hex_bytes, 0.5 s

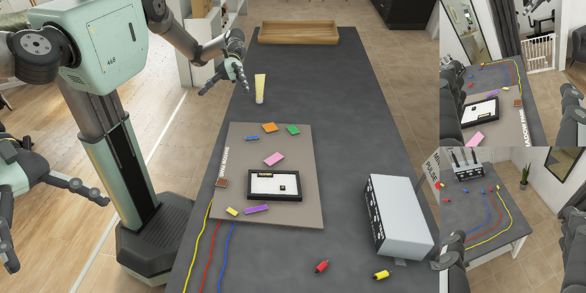R -281 368 252, 63 56 -54, -58 -13 -80, 126, tips 0 -75 145, 23 74 147, 0 74 147, -23 74 147. L -22 449 803, -23 10 -97, -93 28 25, 126, tips 0 76 145, 23 -74 147, 0 -74 147, -23 -74 147. Base. Camera 1634, -5 66 75, 100 7 0

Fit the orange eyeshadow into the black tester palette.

8018008038008008000008008008008008008008008008008008008007FE7FE8018008008004BD8006EC84C8006AA731800932841800932841800800800
